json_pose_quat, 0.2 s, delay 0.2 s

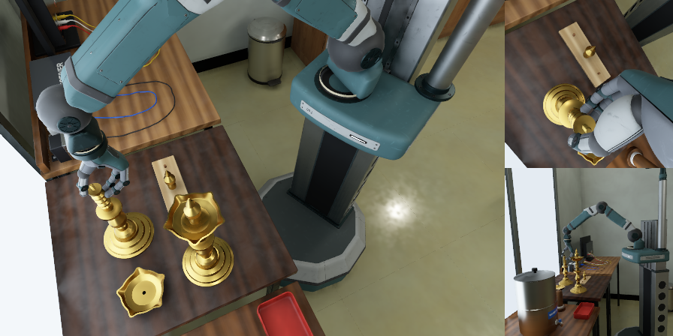R 603 -258 242, 59 -14 -80, -78 18 -61, 31, tips 16 22 124, 21 69 125, 3 68 125. Base. Camera 670 217 855, -43 -35 -83, -64 77 1
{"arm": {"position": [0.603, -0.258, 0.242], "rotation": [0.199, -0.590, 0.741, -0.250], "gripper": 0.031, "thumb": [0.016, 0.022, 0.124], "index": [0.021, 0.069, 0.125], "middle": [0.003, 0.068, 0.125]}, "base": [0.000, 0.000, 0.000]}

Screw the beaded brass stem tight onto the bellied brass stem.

{"arm": {"position": [0.604, -0.258, 0.241], "rotation": [0.194, -0.577, 0.752, -0.254], "gripper": 0.042, "thumb": [0.015, 0.018, 0.125], "index": [0.022, 0.075, 0.125], "middle": [0.003, 0.073, 0.125]}}
